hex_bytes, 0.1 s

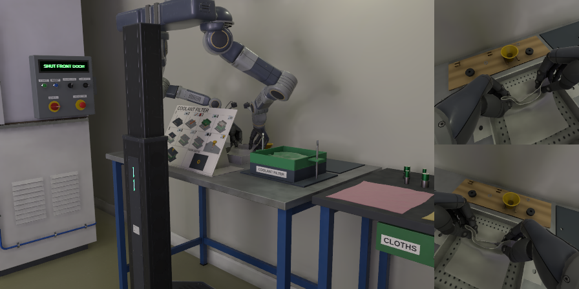R 162 353 1931, -49 86 13, 71 31 63, 0, tips 14 45 123, 21 57 126, 3 56 125, -13 54 122, -28 56 110. L 95 353 2005, 7 86 -51, -71 -31 -63, 0, tips 15 -44 123, 21 -57 127, 3 -52 125, -13 -54 122, -29 -56 110. Base. Camera 1270, 0 17 99, 100 1 0

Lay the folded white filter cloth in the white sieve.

800800800800800800BF87FF7D98018027F17EC80C815803800800800800800800800800800800800800C238068228007FB7F67F281D7BC8048077F3800800800800800800800
